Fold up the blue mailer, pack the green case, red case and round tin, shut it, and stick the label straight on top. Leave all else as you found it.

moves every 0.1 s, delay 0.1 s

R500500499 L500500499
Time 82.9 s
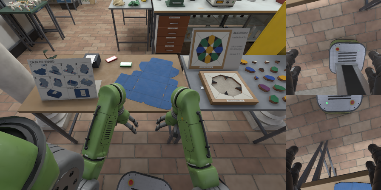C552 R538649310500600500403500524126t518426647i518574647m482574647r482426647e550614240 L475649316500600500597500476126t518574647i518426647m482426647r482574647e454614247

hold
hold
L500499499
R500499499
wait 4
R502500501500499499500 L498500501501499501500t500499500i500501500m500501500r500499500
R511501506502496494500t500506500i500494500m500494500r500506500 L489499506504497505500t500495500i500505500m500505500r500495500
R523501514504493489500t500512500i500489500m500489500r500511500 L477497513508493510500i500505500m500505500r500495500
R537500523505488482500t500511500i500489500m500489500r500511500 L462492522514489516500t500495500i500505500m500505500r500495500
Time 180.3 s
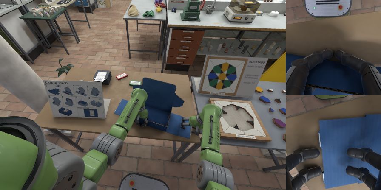C552 R578700333481598508409479535044t518470630i518530631m482530631r482470630e562630257 L499696342505599483404509525002t518509647i518491646m482493646r482508645e467625282

R491502503 Lm500497501
R491502502 Lm500498501
Rt500502501
R494502501500501501500t500503500i500497499m500497499r500504499 Lr500531508
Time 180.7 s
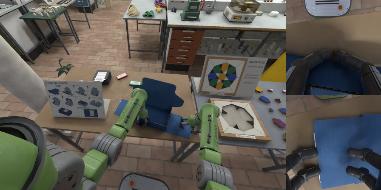C552 R576699334481598508408480535047t518467631i518530631m482530631r482468631e561630258 L499696342504599483403508525003t518509647i518491646m482492646r482509645e467625282

R495500501t500505499i500494498m500494498r500508498 Li500499501
R495498501501500503500 Lm500497501
R496496501502500504500
R497494501502500505500
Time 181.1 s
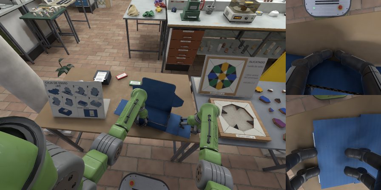C552 R575699334479597508409478535042t518467631i518525629m482525629r482468631e561630257 L499696342504599483403508525003t518509647i518490647m482491646r482509646e466625282

R497493501502500506500
R496491501502500506500 Lr500530508
R495489502502501506500r500506498 Li500501500
R493486502502500506500t500503500i500501501m500501501r500505499
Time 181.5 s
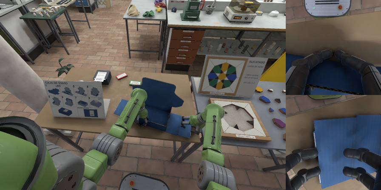C552 R575695334472595511411470534041t518468631i518524629m482524629r482469630e562629257 L499696342504599484403508525003t518509647i518490647m482491647r482509646e466625282

R491484503502500505500i500502501m500502501r500504499 Lr500529508
R490484503502500505500t500502500i500503501m500503501r500503500
R488484504501500505500 Li500500499
R486485505501500506500
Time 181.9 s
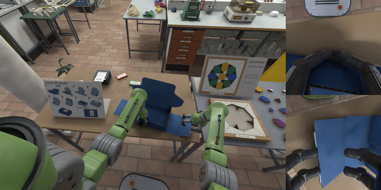C552 R573688335466593514413463533043t518467631i518526630m482526630r482469630e562627256 L499696342504599484403508525002t518509647i518491647m482490647r482509646e466625282

R485488505502500506500t500503500i500499500m500499500r500504500
R485490505503500507500t500505499i500497499m500498499r500506499 Lr500528508
R487492504503500509500m500497499r500506499
R488491504503500510500t500504500i500499500m500499500 Li500499500
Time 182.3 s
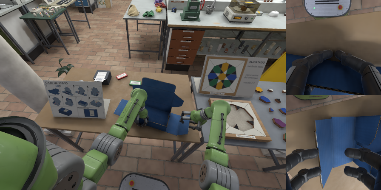C552 R569682336459589517417455532039t518470630i518525629m482526629r482472629e563626256 L499696342504599484403508525002t518509647i518491646m482490647r482509646e467625282

R486482505503500511500t500501500i500501500m500501500r500501500
R482471507504500511500t500498501i500505501m500505501r500496501
R474468510504500512500i500505501m500505501 Lm500500501
R467470512504500512500r500496501 Li500500501
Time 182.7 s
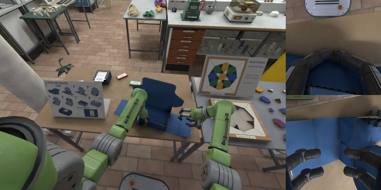C552 R562673339446581522424442529040t518471630i518527630m482527630r482473630e563624256 L499696342504599484403508525003t518509647i518491646m482490647r482509646e467625282

R461477515504500510500 Lr500528508
R458485516503500508500 Lm500500499
R457492517502500506500 Lm500500499
R460498516502500505500
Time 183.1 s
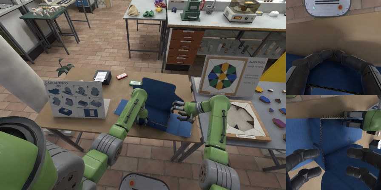C552 R546664345436572525433431526043t518470631i518530630m482530630r482470630e560623257 L499695342504599484403508525003t518509647i518490647m482490647r482509646e467625282

R469503512502500505500
R478507508502500505500
R485509506502500505500 L497513494
R488509505502500504500
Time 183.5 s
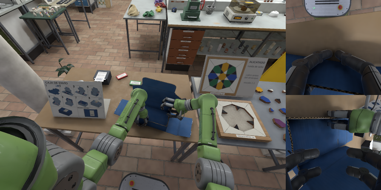C552 R534666350431567527438426524043t518470631i518530630m482530630r482470630e558625259 L499695342504599484403508525003t518509647i518490647m482490646r482509646e467625282

R493505503
R497502501501500501500 Li500501499
hold
hold
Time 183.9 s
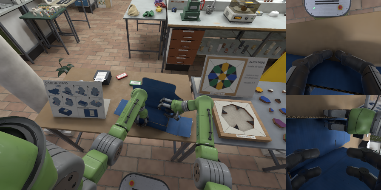C552 R532667351429564528440424523043t518470631i518530630m482530630r482470630e558625259 L499695342504599484403508525003t518509647i518491647m482490646r482509646e467625282

hold
Li500499500
hold
R500501500
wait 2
Li500500501
hold
R507501498499500498500
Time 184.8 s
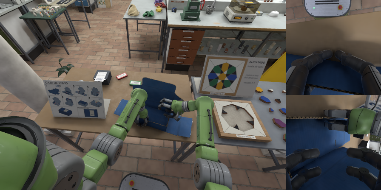C552 R532668351429564528440423523043t518470631i518530630m482530630r482470630e558626258 L499695342504599484403508525003t518509647i518490647m482490646r482509646e467625282

R521501493498500495500
R535501488497499492500
R545502485496499489500
R549505484495499487500
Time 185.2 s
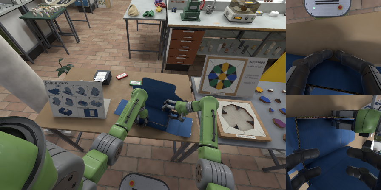C552 R540668347433569526435428524043t518470631i518530630m482530630r482470630e560625258 L499695342504599484403508525003t518509647i518490647m482490646r482509646e467625282

R548510484494499485500 Li500500499
R545517484493499483500 Lr500529507
R544523484493500481500
R541529486493500480500
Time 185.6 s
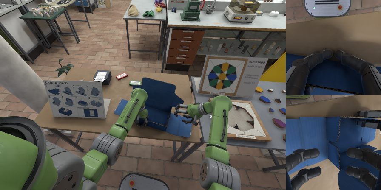C552 R563674339451585519420447529043t518470631i518530630m482530630r482470630e563623257 L499695342504599484403508525002t518509647i518491646m482490646r482509646e467625282

R537533487492500480500
R529535490493500482500
R519536494495500485500 Lr500528508
R510528497497500489500 Li500500501
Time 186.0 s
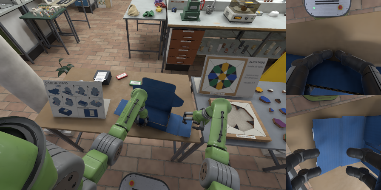C552 R578688334473596509410472533044t518470631i518530630m482530630r482470630e563627258 L499696342504599483403508525002t518509647i518491646m482490646r482509646e467625282

hold
R500503500
hold
hold
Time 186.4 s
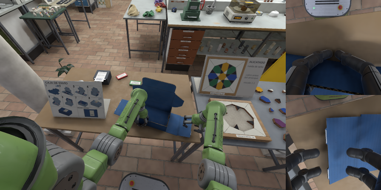C552 R580693333480598508408479534044t518470631i518530630m482530630r482470630e563628257 L499696342504599483403508525003t518509647i518491647m482490646r482509646e467625282

R497507501 Lr500527508
R495514501
R494514501
R494510502501501501500
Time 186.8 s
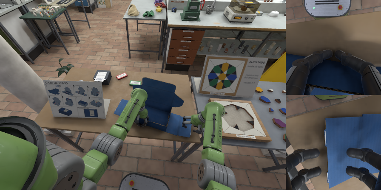C552 R579697333480598507408479534044t518470631i518530630m482530630r482470630e562629258 L499696342504599483403508525003t518509647i518491647m482490646r482509646e467625282

R490505503501501502500 Li500500499
R487502504501500503500
R486498506501500503500
R487495505502500504500
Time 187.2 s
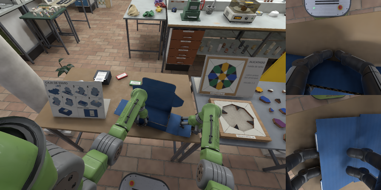C552 R575699334477597509409475534044t518470631i518530630m482530630r482470630e562630258 L499696342504599483403508525002t518509647i518491646m482490646r482509646e467625282

R491487504503500508500 Lr500527508
R494479502504500512500
R495474503504500512500 Lr500527508
R493473503504500512500
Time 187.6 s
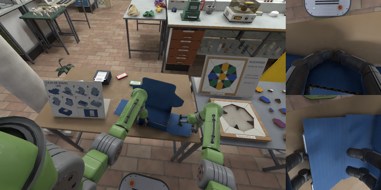C552 R571692336465593514413463533044t518470631i518530630m482530630r482470630e563628257 L499696342504599483403508525002t518509647i518491646m482490646r482509646e467625282

R491473503504499511500
R489474504503499510500 Li500499501r500526508
R485472506503500510500
R481468507503500511500
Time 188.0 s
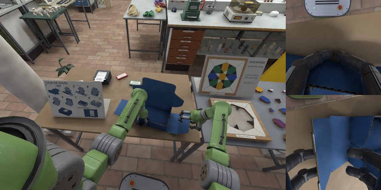C552 R567681338452586519420448530044t518470631i518530630m482530630r482469630e564625257 L499696342504599483403508525003t518509647i518490647m482490646r482509646e467625282

R474467509504500511500r500501500e498496501 Le500502502
R467470512504500511500 Li500501500
R460478514503500510500
R457485516502499508500
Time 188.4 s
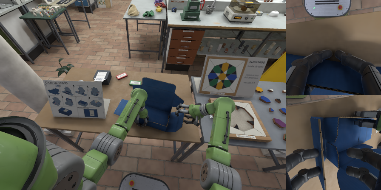C552 R555667342440576524429435527044t518469631i518530630m482530630r482470630e562623257 L499695342504599483403508525003t518509647i518490647m482490646r482509646e467624282

R456492517502499507500
R458499516502500506500t500503499
R467504512502501505500t500502500
R477508508502500505500 Li500500499
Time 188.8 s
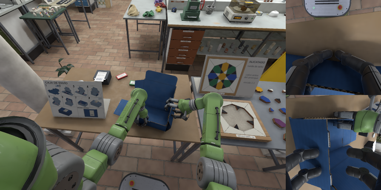C552 R538664349433570525435428525043t518470630i518530630m482530630r482471630e559624259 L499695342504599484403508524003t518509647i518491647m482490646r482509646e467624282

R484509506502500505500 Lr500525507
R488510505502500505500r500498502
R492506503
Rt500499500r500498501
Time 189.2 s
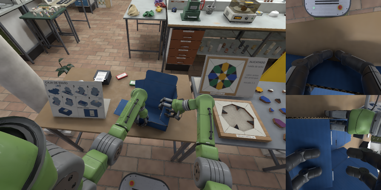C552 R532667351429565527439424523042t518471630i518530630m482530630r482471630e558625259 L499695342504599484403508525002t518509647i518491646m482490646r482509646e467624282

Rr500499500 Lr500524508
Li500499501
R500501500t500503501i500498501m500498501r500503500
R508498498t500506501i500495501m500495501r500505500
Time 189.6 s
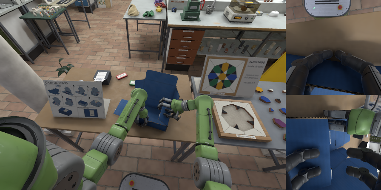C552 R531667351429564527439424522043t518470630i518530630m482530630r482470631e558626259 L499695342504599484403508524003t518509647i518491646m482490646r482509646e467624282

R517494495499499499500i500495500m500495500r500505500
R527493492499499497500t500503500i500495500m500495500r500505500
R533495490499499496500t500501500i500496500m500496500
R535499488498500495500t500501500 Li500501500
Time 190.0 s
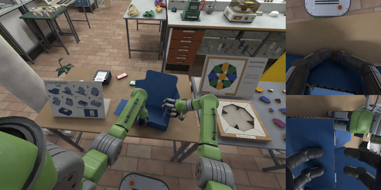C552 R540665348430567526437425522032t518476631i518524631m482524631r482476631e561624258 L499695342504599484403508524003t518509647i518490647m482490646r482509646e467624282

R536503488497500495500t500501499i500494498m500494498r500506498
R534507489497500494500t500509495i500484492m500484492r500517492 Lr500526508
R531508490497500492500r500515493 Lr500526507
R527501492496501491500t500499501i500505502m500505502r500495502
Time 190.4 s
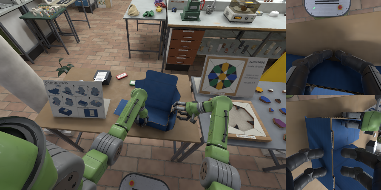C552 R555667343435572524432431525015t518482628i518513626m482513627r482486626e564623258 L499695342504599484403508524003t518509647i518491647m482490646r482509646e467624282

R522491495494503491500
R514479501491508491500r500489505
R507469507488513491500i500505502 Li500500499
R500464515486518491500
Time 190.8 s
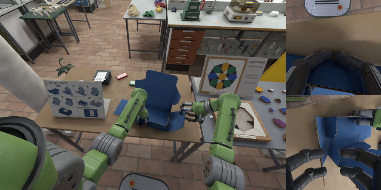C552 R563661341447582521427443537026t518478630i518521630m482521630r482479630e564617260 L499695342504599484403508524002t518509647i518491647m482490646r482509646e467624282

R496465523484522492500
R493471531485525493500 Lr500526507
R492476537486526494500
R492481542488527494500
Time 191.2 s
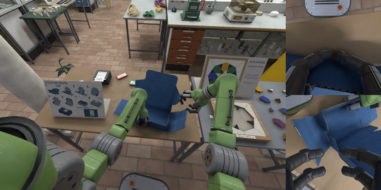C552 R563648351462591516439462570028t518478630i518522631m482522630r482478630e563605272 L499695342504599484403508525002t518509647i518491646m482490646r482509646e467624282

R492484545489527494500 Li500500501
R493487542491525495500
R494490536493522496500 Li500499501
R496495522496514497500
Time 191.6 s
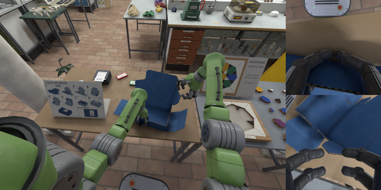C552 R560642368474596513468479592028t518478630i518522631m482522630r482478630e562593288 L499695342504599484403508525003t518509647i518491647m482490646r482509646e467624282

R498498508
hold
hold
hold
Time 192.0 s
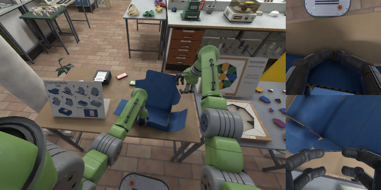C552 R560641372477597512475482595028t518478630i518522631m482522630r482478630e561592289 L499695342504599484403508524003t518509647i518490647m482490646r482509646e467624282

hold
R497511495501501500500t500506500i500495500m500495500r500505500 Li500501500
R495522490501502499500
R494529489501502499500i500495500r500505500 Li500501499
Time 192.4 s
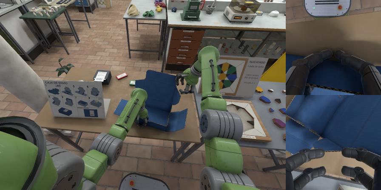C552 R559644370477596513476481595023t518481630i518520631m482520630r482480630e560596286 L499695342504599483403508525003t518509647i518490647m482490646r482509646e467624281

R496529491t500500499i500497499m500497499r500503499
R496528492t500504497i500491495m500491495r500509495
R497525493500498500500t500498501i500499500m500499500r500501500
R499517495503489502500t500503499i500494498m500494498r500506498 Li500499500
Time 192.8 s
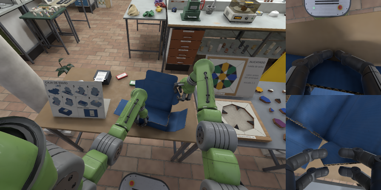C552 R558654367478597514477481595014t518484629i518515629m482515629r482485629e559602283 L499695342504599484403508525002t518509647i518491646m482490646r482509646e467624282

R502509496506478505500t500499502i500504503m500504503r500496503
R503503498508470506500i500503502m500503502
R503502499508467506500 Li500499501
R503501499508467505500m500502501
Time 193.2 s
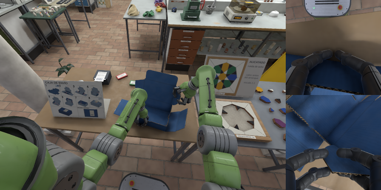C552 R558659365467594514448470580014t518485630i518515630m482515630r482485630e563606282 L499695342504599484403508525003t518509647i518491646m482490646r482509646e467624282

R502501499508467504500
R501501499509466502500m500502501
R501501499510466501500 Li500501500
R500500499510466500500m500502501
